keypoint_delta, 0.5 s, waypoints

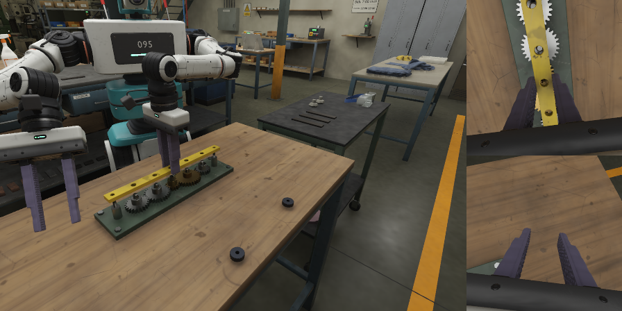R -313 331 353, 24 80 -54, -92 0 -40, 44. L -162 359 596, 0 100 0, -76 0 65, 26. Base. Camera 443, 1 48 88, 100 -2 0

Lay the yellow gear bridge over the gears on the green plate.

R500500500 L500512500519501484480501517 B500500500
